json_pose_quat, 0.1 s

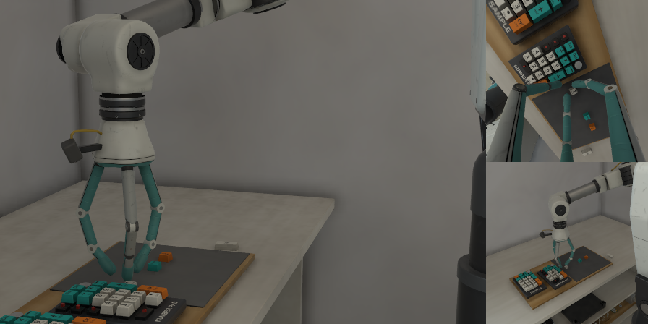R 491 -49 55, 0 1 -100, 49 -87 -1, 25, tips 0 -19 199, 16 10 199, -16 9 199. Base. Camera 138 891 399, 20 -96 -20, -98 -20 1
{"arm": {"position": [0.491, -0.049, 0.055], "rotation": [0.003, -0.967, -0.253, -0.003], "gripper": 0.025, "thumb": [0.000, -0.019, 0.199], "index": [0.016, 0.010, 0.199], "middle": [-0.016, 0.009, 0.199]}, "base": [0.000, 0.000, 0.000]}

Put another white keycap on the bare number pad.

{"arm": {"position": [0.495, -0.077, 0.040], "rotation": [0.002, -0.967, -0.255, -0.002], "gripper": 0.026, "index": [0.017, 0.010, 0.199], "middle": [-0.017, 0.010, 0.199]}}
